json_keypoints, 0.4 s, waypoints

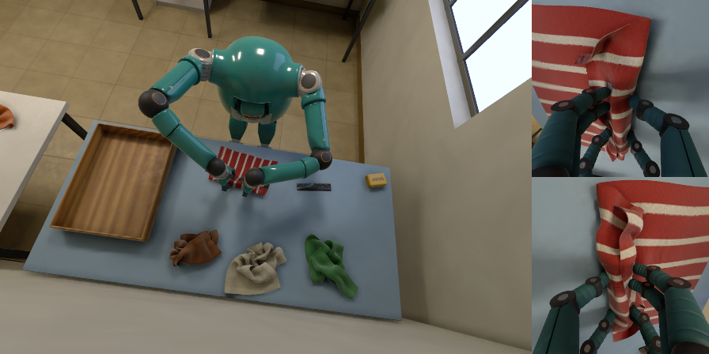R 458 -52 25, -16 16 -97, -98 11 18, 27, tips 0 -23 146, 12 25 148, -12 18 146. L 470 33 26, -19 -12 -97, 98 -14 -17, 24, tips 0 20 145, 12 -22 147, -12 -21 147. Base. Camera 864 63 1117, -38 5 -92, -12 99 10
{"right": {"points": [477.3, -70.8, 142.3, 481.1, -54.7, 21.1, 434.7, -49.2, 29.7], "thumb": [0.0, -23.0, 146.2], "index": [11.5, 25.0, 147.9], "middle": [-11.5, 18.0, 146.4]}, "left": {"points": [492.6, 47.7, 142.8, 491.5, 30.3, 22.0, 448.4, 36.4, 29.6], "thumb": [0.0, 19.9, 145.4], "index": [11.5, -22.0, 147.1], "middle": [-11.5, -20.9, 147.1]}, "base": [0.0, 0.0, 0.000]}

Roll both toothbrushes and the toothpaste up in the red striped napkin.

{"right": {"points": [477.5, -70.9, 141.8, 473.7, -53.9, 22.0, 442.3, -50.3, 27.8], "thumb": [0.0, -12.5, 143.6], "index": [11.5, 13.7, 145.4], "middle": [-11.5, 13.7, 145.6]}, "left": {"points": [493.2, 47.5, 140.1, 484.0, 31.3, 20.8, 457.6, 35.0, 25.4], "thumb": [0.0, 14.3, 144.1], "index": [11.5, -14.7, 145.7], "middle": [-11.5, -14.1, 145.6]}}
